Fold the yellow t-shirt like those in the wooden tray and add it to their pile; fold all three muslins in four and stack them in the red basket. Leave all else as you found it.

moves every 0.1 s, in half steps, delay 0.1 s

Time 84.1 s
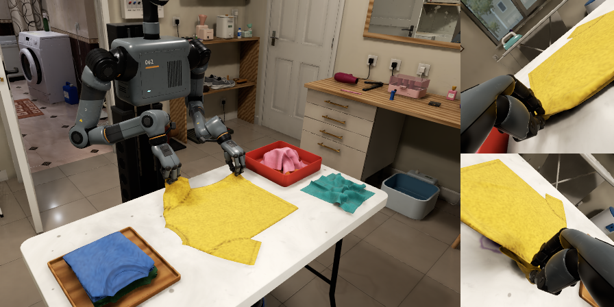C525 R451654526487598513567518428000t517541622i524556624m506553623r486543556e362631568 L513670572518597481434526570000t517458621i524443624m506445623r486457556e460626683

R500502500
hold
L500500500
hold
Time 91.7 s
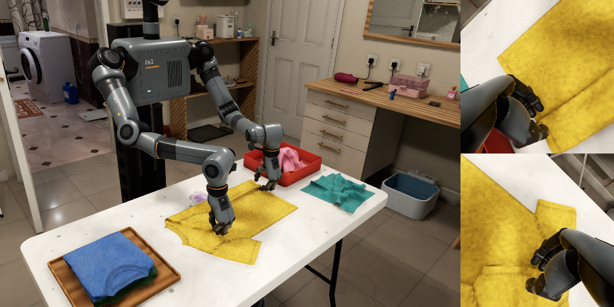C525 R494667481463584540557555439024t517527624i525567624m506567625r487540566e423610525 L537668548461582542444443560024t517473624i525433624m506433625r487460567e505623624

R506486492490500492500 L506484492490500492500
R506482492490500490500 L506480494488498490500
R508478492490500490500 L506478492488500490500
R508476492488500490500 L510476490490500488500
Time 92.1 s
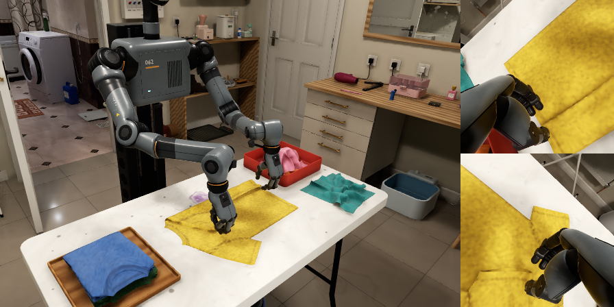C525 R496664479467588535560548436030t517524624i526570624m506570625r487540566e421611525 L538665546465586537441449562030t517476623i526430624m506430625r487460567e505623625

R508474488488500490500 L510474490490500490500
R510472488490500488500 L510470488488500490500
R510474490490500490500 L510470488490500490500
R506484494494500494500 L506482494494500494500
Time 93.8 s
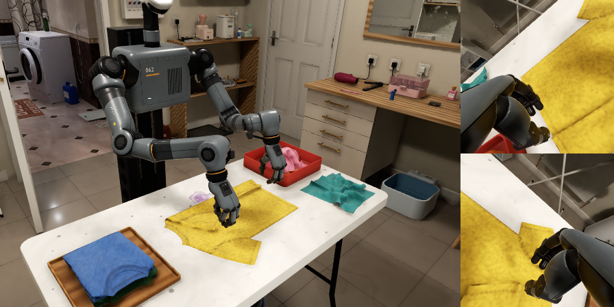C525 R500657476477594525564534431030t517524624i526570624m506570625r487540566e418620524 L542657543475593527436463567030t517476623i526430624m506430625r487460567e507630626

Re506532492 L500498500e508532488
Re506532492 Le508532488
Re506532492 Le508532488
R500500500e506530492 Le508530488
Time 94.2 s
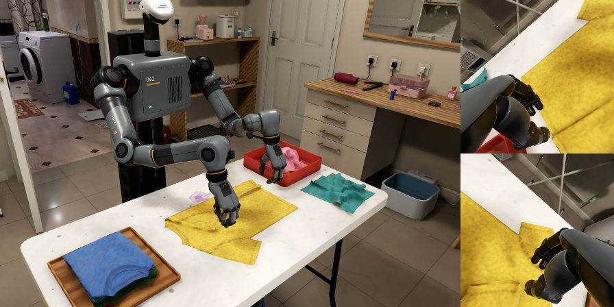C525 R500657476477594525564534431030t517524624i526570624m506570625r487540566e419627522 L542657543475593527436463567030t517476623i526430624m506430625r487460567e509638624

Re506526492 Le508528488
Re506524494 L500500500e506524488
Re506520496 Le506520490
R500500500e504516496 Le504516492
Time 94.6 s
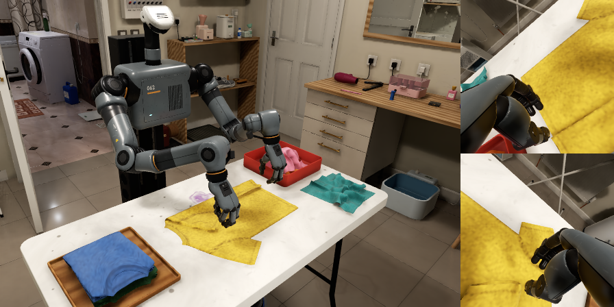C525 R500657476477594525564534431030t517524624i526570624m506570625r487540566e420633521 L542657543475593527436463567030t517476623i526430624m506430625r487460567e511644621

Re504512496 L500502500e504514494
Le502508496
hold
hold
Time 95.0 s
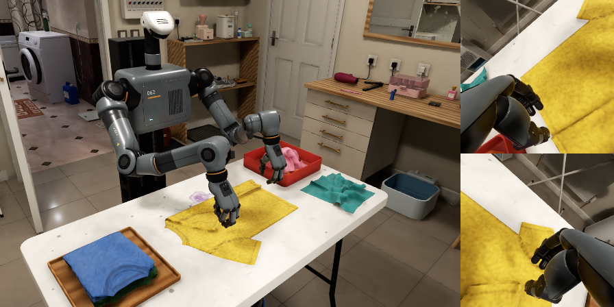C525 R500657476477594525564534431030t517524624i526570624m506570625r487540566e421636520 L542657543475593527436463567030t517476623i526430624m506430625r487460567e511647620

hold
R514502484496494496500 L514502484496500496500
R531502466494488492500 L531502466492500492500
R537502461492486488500 L539504461490500492500
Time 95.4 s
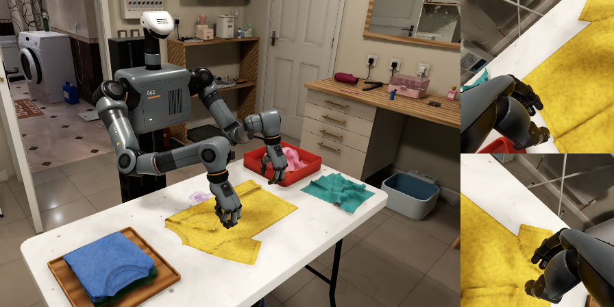C525 R502657473478595523567532433030t517524624i526570624m506570625r487540566e422635519 L544657540477594526435465568030t517477623i526430624m506430625r487460567e512646619

R535506463492486488500 L537506463490500492500
R533506465492488488500 L533506465490500490500
R531506466492488488500 L529506466488500490500
R530508470492486488500 L526508468488500492500
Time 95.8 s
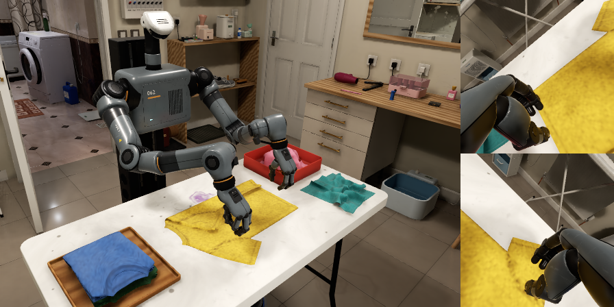C525 R509658465483597516575523438030t517524624i526570624m506570625r487540566e425630518 L552658532483597519434474570030t517477623i526430624m506430625r487460567e514643616

R528508472492486488500 L526510472490500492500
R524508474492486486500 L524510474490500490500
R522508476492486488500 L522510476490500490500
R520510476492488490500 L520512478492500492500
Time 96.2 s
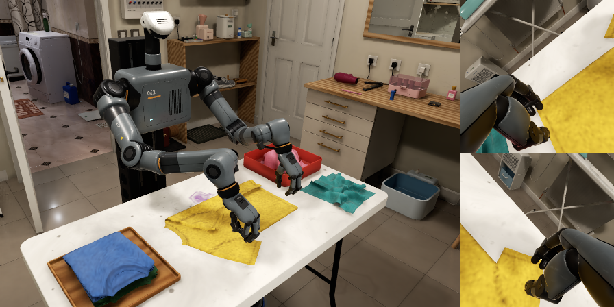C525 R515660459491599509583513446030t517524624i526570624m506570625r487540566e427627517 L557661526489599512432484572030t517477623i526430624m506430625r487460567e515641615

R520512480494488492500 L518512478494500494500
R518516482494488494500 L516516480494500496500
R518518484494490494500 L516516480494500496500
R516520484494490494500 L514518482494500496500
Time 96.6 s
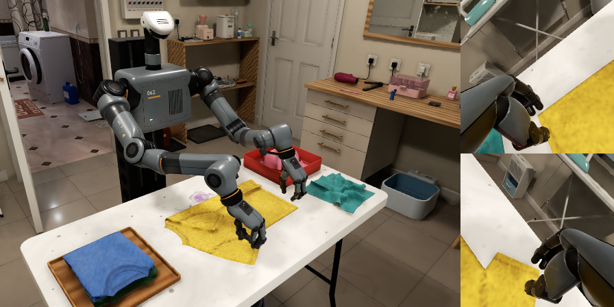C525 R520663454495600504588506453030t517524624i526570624m506570625r487540566e430624516 L562664521493599508432489572030t517477623i526430624m506430625r487460567e515641614

R516520486496488494500 L514518484494500496500
R514524488496488494500 L512522488496500496500
R514524492494490494500 L510522490496500496500
L504514494
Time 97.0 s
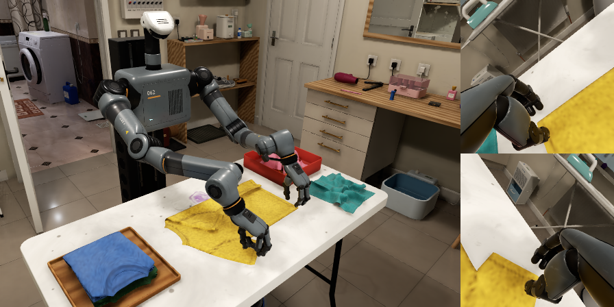C525 R523668451499600501592501461030t517524624i526570624m506570625r487540566e433620517 L565668518496600505432493573030t517477623i526430624m506430625r487460567e515640613

R502504498
hold
R500500500500498500500
hold
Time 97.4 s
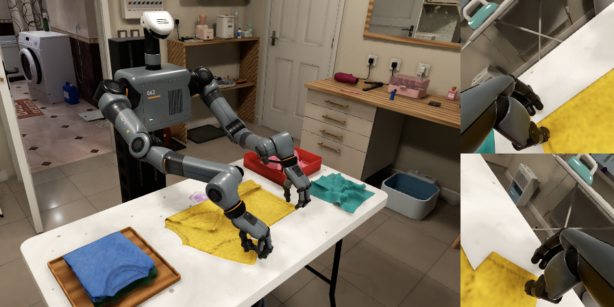C525 R524669451500600499593500462030t517524624i526570624m506570625r487540566e434619517 L565669517496600504432495573030t517477623i526430624m506430625r487460567e514640613

R500500500500500500500
hold
R500506500 L502506500
R502514500502500502500 L502514498
R504518500502500504500 L500518498
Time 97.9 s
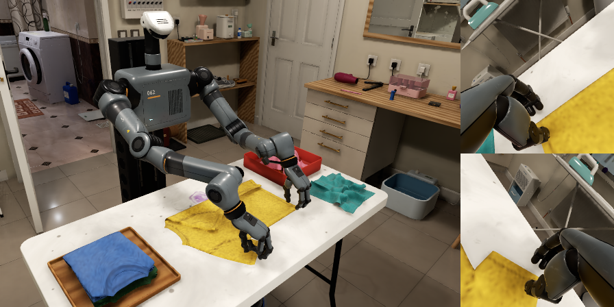C525 R524670451500600500593500463030t517524624i526570624m506570625r487540566e435619517 L565670517496600504432495573030t517477623i526430624m506430625r487460567e514640613

R504516500500500504500 L500518498
R502514500500500504500 L500516500
R504510500502500504500 L500512500
R506508506502498502500e524466504 L500508500
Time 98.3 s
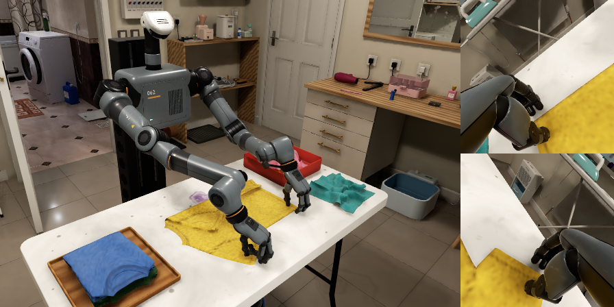C525 R525674451497600501593503463030t517524624i526570624m506570625r487540566e439614519 L565674517496600504432495573030t517477623i526430624m506430625r487460567e514641613

R502508502502500502500e502482494 L500508500
R494508494e498490492
R494508494500502502500e502498498
Ri500501501e500504500 L500508500
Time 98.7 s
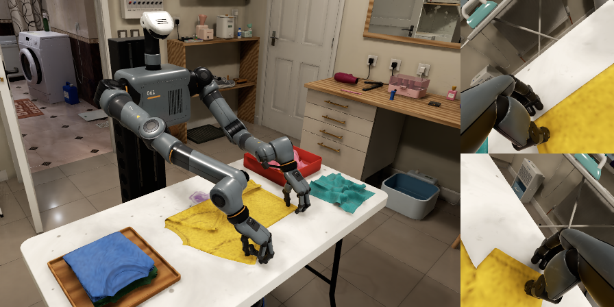C525 R525674451496600501593504463030t517524624i526569624m506570625r487540566e443607519 L565674516497600503432495573030t517477623i526430624m506430624r487460567e514641613

R498508500t500502500i500500501m500498500 Lt500498500i500501501m500502500
R498510500t500505499i500500501 Lt500496500i500500501m500501500
Rt500510498i500498499m500496499r500500498e486510490 Lt501492499i500502500m500503499r500500498
R496512502502500502500t501514497i500495498m500494498r500500497 L498510502t501487497i500505498m500505498r500500497
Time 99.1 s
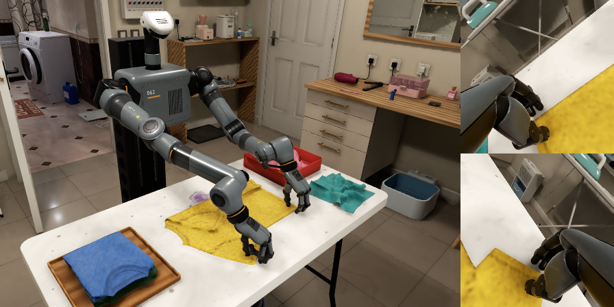C525 R525673451496600501593504463026t517526623i525568625m506568624r487540566e442608519 L565674516497600503432496573027t517474624i526431625m506431624r487460567e513641613

R494512502r500500497 L496510504t501488497i500506498m500506498r500500497
R492510504t501509498i500495499m500496499r500500497 L496508506t501490497i500506499m500505499r500500497
R492508504t501507498i500496500m500497499r500500497 L496506506t501493498i500504500m500504499r500500497
R490508502i500496500m500497499r500500497 Lt500495499i500504500m500503500r500500497
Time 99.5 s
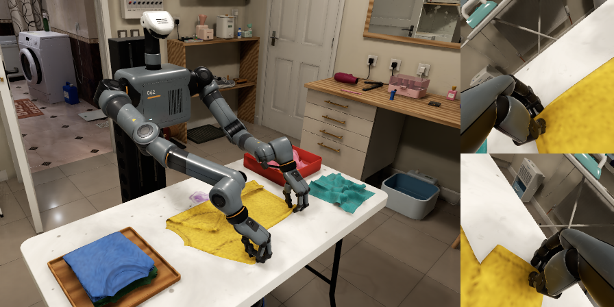C525 R524674451496600501593504463008t518539621i525564623m506562623r487540562e438611516 L565674517497600503432495573008t518461620i525437623m506438622r487460563e513642614

R492508502t500504499i500496500m500497499r500500497 L496506506t500496499m500503499r500500497
R492508502t500503500m500497500 L496506506t500496500i500503500m500503500r500500497
R492508504i500497500r500501497 L496506506i500503500m500503500
Rt500503500i500497500m500497500 Lt500497500i500503500m500503500r500499498
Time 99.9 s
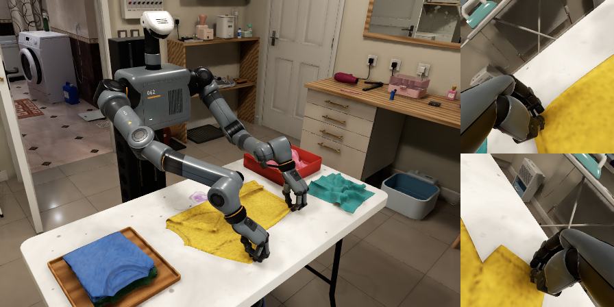C525 R523674452496600501593504463000t518544620i525560623m506559622r487540559e434613514 L564674518497600503432495573000t518457620i525440623m506441622r487460559e513643615

R494508502i500497500m500497500 L498506504t500496499i500504499m500503499
Rt500503499i500497499r500501499 L498506504t500495498i500505499m500504499r500499499
Rt500503499i500497500m500497500 Lr500499499
Rt500504499i500497499r500501499 Lr500499499
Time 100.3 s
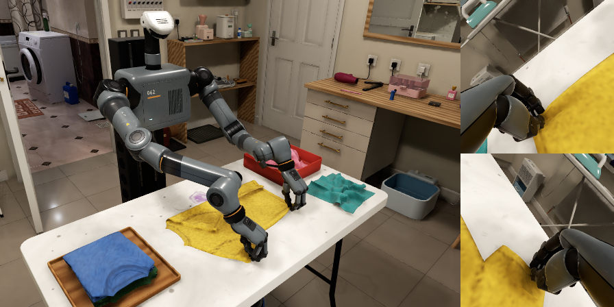C525 R523674452496600502593504463000t518546620i524557623m506556622r487542557e432615513 L563674518497600503432495573000t518456620i525441623m506443622r487458558e513643615

Ri500497500 Lt501494498i500505499r500499499
Ri500497499m500498499 Lm500503499
R496506502i500497500
Rt501504499i500496499m500497499 Li500505498
